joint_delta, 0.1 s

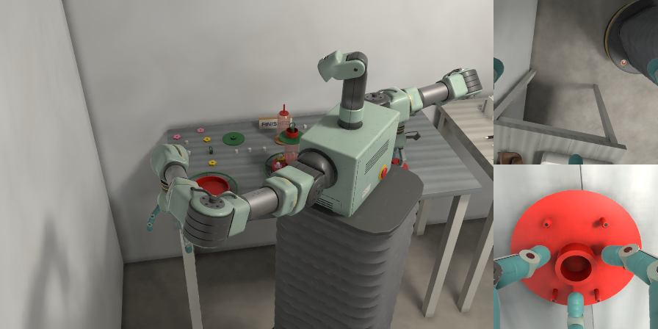R joints 83 122 -128 119 -127 59 69, 75 -556 42, 0 0 -100, -15 99 0, 58, tips 0 -37 147, 32 19 146, -32 18 146. L joints 4 110 0 128 -101 98 -84, 303 421 318, 0 0 -100, 0 -100 0, 142, tips 0 82 147, 71 -41 147, -71 -41 147. Torso joints 486. Base. Camera -492 1156 1352, 48 -63 -61, -81 -59 -2

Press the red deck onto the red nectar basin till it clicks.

R522487460484488480517501t500499500i501500500m500500501 L501500499500500500499500 B500500500
